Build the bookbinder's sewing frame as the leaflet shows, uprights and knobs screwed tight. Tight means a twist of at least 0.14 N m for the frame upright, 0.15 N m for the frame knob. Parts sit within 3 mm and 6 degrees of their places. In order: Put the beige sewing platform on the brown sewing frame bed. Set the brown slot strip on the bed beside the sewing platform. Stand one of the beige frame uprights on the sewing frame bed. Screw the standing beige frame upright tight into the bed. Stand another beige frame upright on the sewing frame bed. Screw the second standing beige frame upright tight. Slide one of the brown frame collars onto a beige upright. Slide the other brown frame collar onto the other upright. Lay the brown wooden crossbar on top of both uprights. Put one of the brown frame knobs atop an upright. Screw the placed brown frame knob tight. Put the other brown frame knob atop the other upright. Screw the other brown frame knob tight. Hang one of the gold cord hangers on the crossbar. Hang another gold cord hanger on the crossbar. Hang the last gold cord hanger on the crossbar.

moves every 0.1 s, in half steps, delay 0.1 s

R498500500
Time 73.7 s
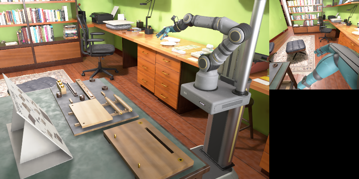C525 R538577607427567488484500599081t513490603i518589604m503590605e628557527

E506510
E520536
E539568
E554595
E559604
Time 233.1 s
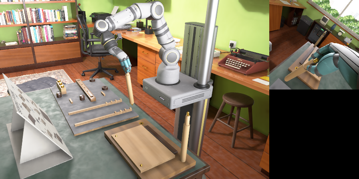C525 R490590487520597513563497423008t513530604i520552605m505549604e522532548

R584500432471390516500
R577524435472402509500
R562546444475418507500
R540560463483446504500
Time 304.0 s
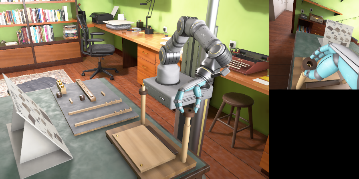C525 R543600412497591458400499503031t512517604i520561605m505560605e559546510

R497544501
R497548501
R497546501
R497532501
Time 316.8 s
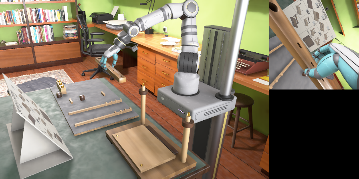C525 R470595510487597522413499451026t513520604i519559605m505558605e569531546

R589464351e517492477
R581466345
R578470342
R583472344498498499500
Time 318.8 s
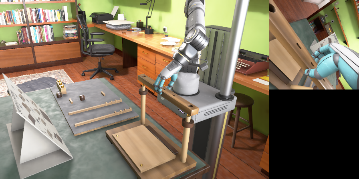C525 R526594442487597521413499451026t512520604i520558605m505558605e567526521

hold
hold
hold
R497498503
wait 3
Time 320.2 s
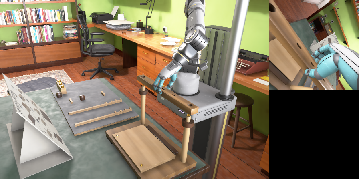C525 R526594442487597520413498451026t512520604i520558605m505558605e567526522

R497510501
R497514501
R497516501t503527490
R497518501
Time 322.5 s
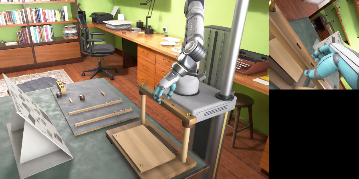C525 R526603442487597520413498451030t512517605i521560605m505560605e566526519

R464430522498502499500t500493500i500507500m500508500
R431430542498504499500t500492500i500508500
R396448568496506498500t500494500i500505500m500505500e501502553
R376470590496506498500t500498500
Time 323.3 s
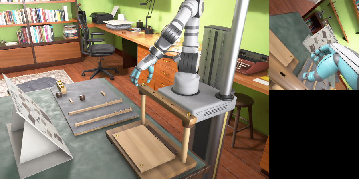C525 R503592458490598517411499455045t512510605i521567606m505568605e568527531

R387522638493510497500
R382526634493512497500
R378530628493512497500e475498491
R376534623493512497500e461496474
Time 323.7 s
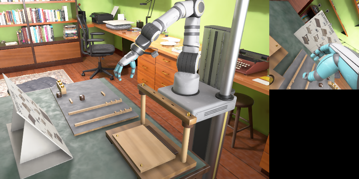C525 R486595479493599514409499459045t512510605i521567606m506568605e569528536

R389532609495512498500e454496465
R402530595495510498500
R416530581496508498500
R428526569496508498500
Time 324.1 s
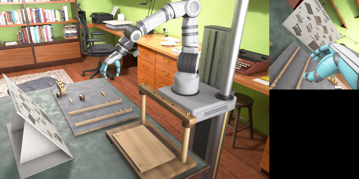C525 R467601498497599510406501465045t512510605i521567606m506568605e561527529

R438516558498506504500
R443508549498506505500
R448508545e459516419
R453516543497504501500e451518437
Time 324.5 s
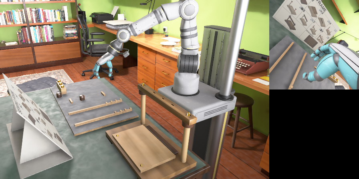C525 R458603507497600509405500469045t512510605i521567606m506568605e555528513

R455520539498504499500e449520452
R442526553496506498500e429528462
R420540574494508499500e400542478
R399556596492510499500e371560490
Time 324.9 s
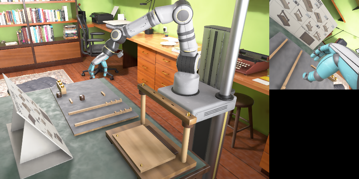C525 R451606514498600508404500471045t512510605i521567606m506568605e545532506

R387570608492510499500
R386582610492510499500
R390592607494508499500
R400608598494508499500
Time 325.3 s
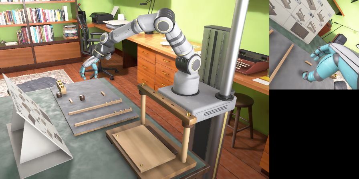C525 R436615527499600504403501475045t512510605i521567606m506568605e528540506

R416624583494506499500
R439626560495506502500
R462614536
R482584516
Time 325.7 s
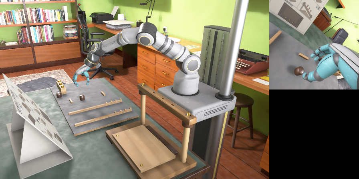C525 R421635542501600501402501479045t512510605i521567606m506568605e509560516

R494548504499502502500e485528504
hold
R500506500
hold
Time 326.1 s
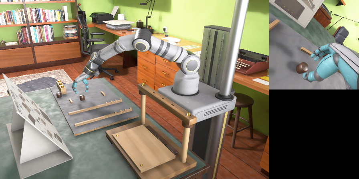C525 R420643543500600500402500480045t512510605i521567606m506568605e507563517

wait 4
R501500498
hold
hold
R501500498
hold
hold
R502518501
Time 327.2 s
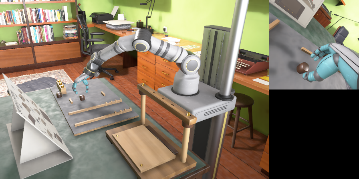C525 R420644543500600500402500480045t512510605i521567606m506568605e507563517

R502536501t500503500i499497500m500497500
R502550501t500508500i499491500m500491500
R500550500t500512500i500488500m500488500
R500536500t500503500i500499500m500498500
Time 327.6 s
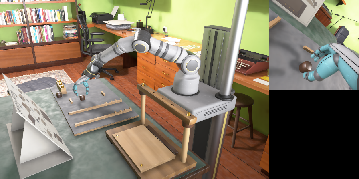C525 R420649543500600500402500480035t512515605i520562606m506562606e506566518

R500522500t501506499i500497499m500497499
Rt501511497i499494498m499494498
Rt502518495i499490498m499490497
Rt501515496
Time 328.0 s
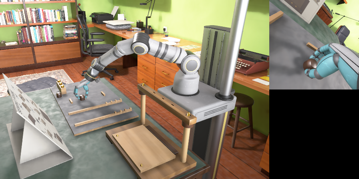C525 R421652543500600500402500480024t513521604i520557605m505557605e506567518

hold
hold
hold
R500472500
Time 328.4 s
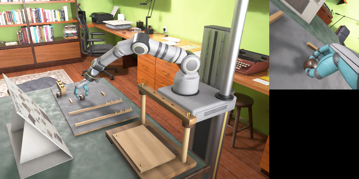C525 R420652543500600500402500480022t513522604i520557605m505557605e506567518

R501444498501498498500
R508406492500490500500
R519384482500480500500
R539372460500468500500e547422481
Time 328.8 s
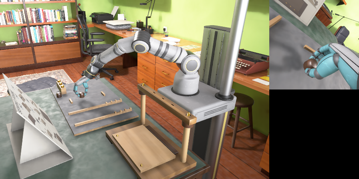C525 R421646543500600500402500479022t513522604i520557605m505557605e507564518

R560370437501456498500e561412476
R581380415499446497500e573410473
R593392401499438497500
R603406390499430497500
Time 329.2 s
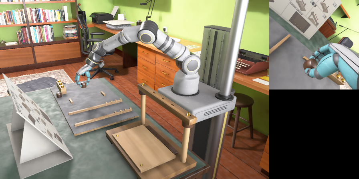C525 R430625533500600500410500457022t513522604i520557605m505557605e519548514

R609416386499424497500
R611424381499420497500
R614432380499416497500
R615436378498412499500
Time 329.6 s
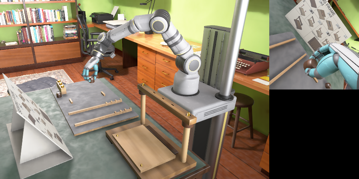C525 R446612516500600500433500426022t513522604i520557605m505557605e532537513

R615442376498410499500
R615444376499406497500
R614448373501404498500
R607452366501402498500
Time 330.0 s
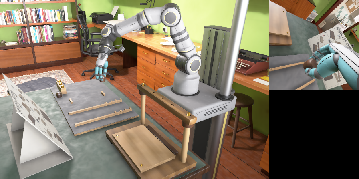C525 R463603497500600500474500403022t513522604i520557605m505557605e542532513

R596456356501400498500
R589458351499402497500e502506461
R587462350499404497500
R595464354499408497500
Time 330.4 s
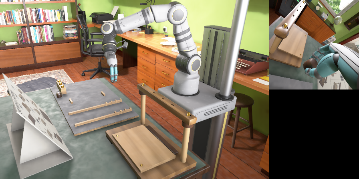C525 R478596476500600500525500403022t513522604i520557605m505557605e544532509

R603468359498410499500
R613470366498412499500
R621472374498416499500
R628474381500418500500
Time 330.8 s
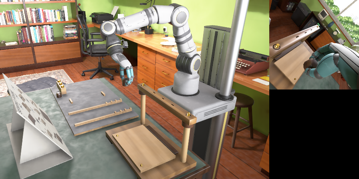C525 R494591454500600500567500426022t513522604i520557605m505557605e544533503

R635476391501420498500
R642478401501422498500t500514496i499492498
R648482407499426497500
R644486401498430499500
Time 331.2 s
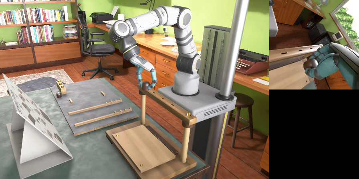C525 R514587437500600501592500461022t512522604i520556605m505557605e546535496

R637492392498434499500e516536424
R625504384498442499500
R612516388499450497500
R583536416498464499500
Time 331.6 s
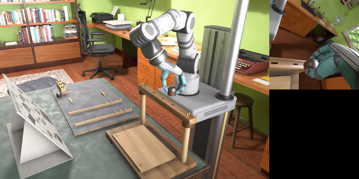C525 R533586422500600500600500491022t512522604i520556605m505557605e548539487

R551546448498478499500
R523542477
hold
R503510499500498500500
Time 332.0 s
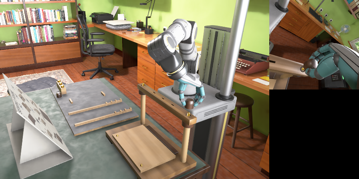C525 R544592411500600500600500507022t512522604i520556605m505557605e549546478

hold
hold
hold
hold
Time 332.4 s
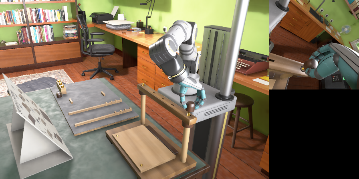C525 R544594411500600500600500508022t512522604i520556605m505557605e549546477

hold
R497498503
hold
R496498505
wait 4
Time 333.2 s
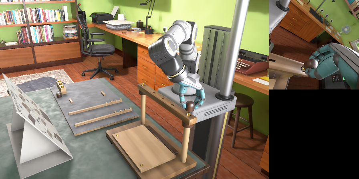C525 R544593411500600500600500508022t512522604i520556605m505557605e549546478

R496502500503500499500
R493504501506500501500
R491506500
R494508499
R497510501502500501500
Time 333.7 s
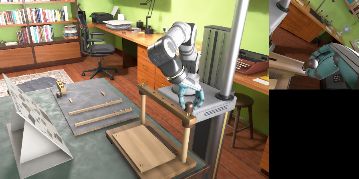C525 R543594411500600503600500508022t512522604i520556605m505557605e548548476

R499512502
R499512502t502514497m501493498
R499512502
hold
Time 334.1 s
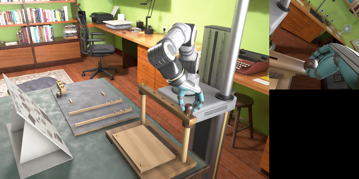C525 R543596411500600503600500508022t512521604i520556605m506556605e548548476

R497510501
R497508501
hold
hold
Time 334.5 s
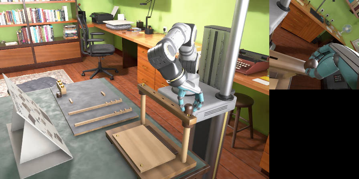C525 R543596411500600503600500508022t512521604i520555605m506556605e548548476

R497502501
R497498501
hold
R499498502
R499502502
